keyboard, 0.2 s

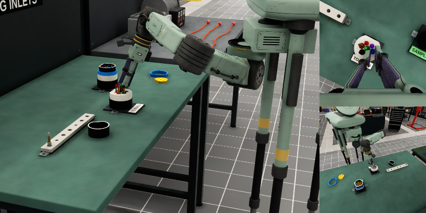R -113 514 1633, -37 93 -5, -16 -1 99, 11. Base. Camera 1460, 1 35 94, 100 -2 0

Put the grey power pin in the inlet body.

> r9 z7
